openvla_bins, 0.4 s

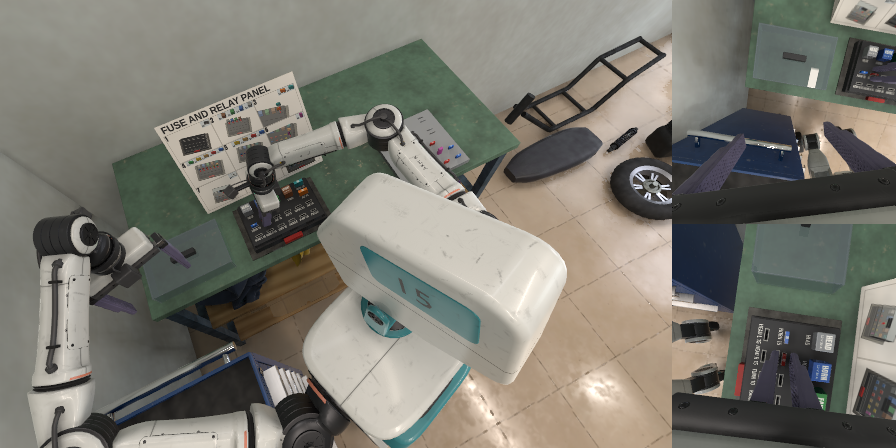R -213 -16 1042, -13 51 85, -45 -79 41, 18. L -382 130 744, 5 43 90, 70 -66 27, 128. Base. Camera 1822, -5 -43 -90

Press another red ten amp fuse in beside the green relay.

130 121 117 128 128 128 34 128 128 128 128 128 128 255 128 128 128
